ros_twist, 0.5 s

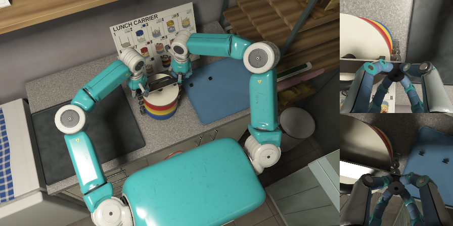R 484 -161 208, 0 0 -100, -46 -89 0, 20, tips 0 -17 122, 17 0 122, 0 16 122, -16 0 122. L 479 34 209, 0 1 -100, -77 64 0, 20, tips 0 16 121, 17 0 122, 0 -17 122, -16 0 122. Base. Camera -93 126 1156, 40 -17 -90, -38 -93 0

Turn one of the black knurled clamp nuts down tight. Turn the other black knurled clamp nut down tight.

right_twist: {linear: {x: 0.000, y: 0.000, z: 0.002}, angular: {x: 0.00, y: 0.00, z: 0.00}}
right_gripper: {position: 0.005}
right_thumb: {thumb_x: 0.000, thumb_y: -0.011, thumb_z: 0.017}
right_index: {index_x: 0.013, index_y: 0.000, index_z: 0.028}
right_middle: {middle_x: 0.000, middle_y: 0.014, middle_z: 0.026}
right_ring: {ring_x: -0.012, ring_y: 0.000, ring_z: 0.027}
left_twist: {linear: {x: 0.000, y: 0.000, z: 0.000}, angular: {x: -0.01, y: 0.01, z: -0.01}}
left_gripper: {position: 0.005}
left_thumb: {thumb_x: 0.000, thumb_y: 0.012, thumb_z: 0.015}
left_index: {index_x: 0.013, index_y: 0.000, index_z: 0.024}
left_middle: {middle_x: 0.000, middle_y: -0.013, middle_z: 0.023}
left_ring: {ring_x: -0.012, ring_y: 0.000, ring_z: 0.025}
cmd_vel: {linear: {x: 0.000, y: 0.000}, angular: {z: 0.000}}
